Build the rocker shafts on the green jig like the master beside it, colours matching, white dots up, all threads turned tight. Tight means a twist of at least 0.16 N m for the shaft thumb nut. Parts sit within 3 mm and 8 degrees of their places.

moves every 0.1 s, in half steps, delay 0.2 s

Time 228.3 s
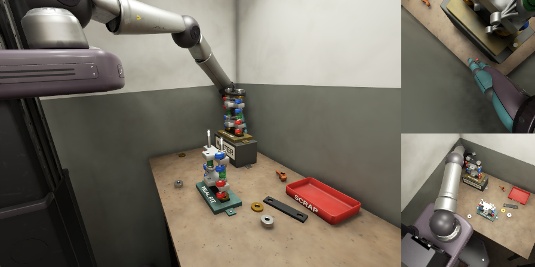C518 R562569480580554526458582461030t555604575i526644597m504653602r483642601l461620588e489466423

R498500500
hold
hold
Rm499500501
R498498498
Rm499500500
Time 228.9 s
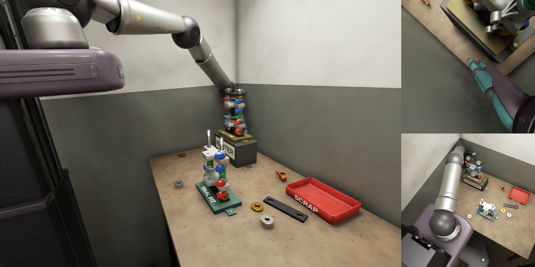C518 R562569480580554526458582461030t555604575i526644597m505653602r483642601l461620588e489466423

Rm499500500
Rm499501498
hold
R498498498500498500500
R496498501502494498500m499500500
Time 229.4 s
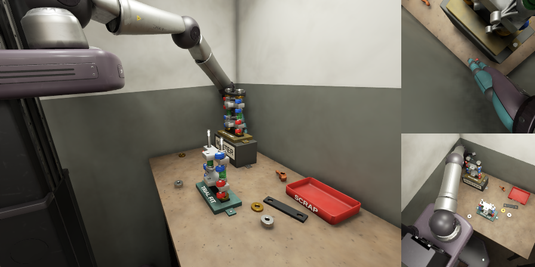C518 R562569480580554526458582461030t555604575i526644597m504654602r483642601l461621588e489466423

R493498507502490498500r500499500e495492503
R490496512504486499500r499503496e495488507
R487496518504482499500
R486496520504480499500
R484496522506478499500r500504495
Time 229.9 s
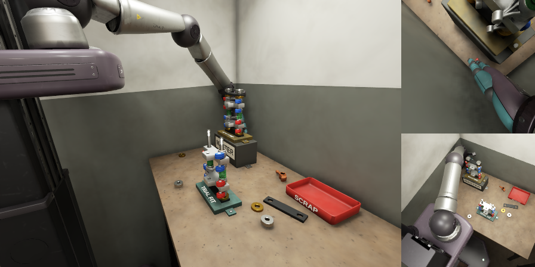C518 R562569481579553530460582460030t555604575i526644597m505654602r483640603l461621588e489465424

R484496523507476497500r500503496
R482496523507476497500m497500500
R480496523507476497500m496500500
R478496522506476499500m495500500l500499501
R478496522506474499500l499502497
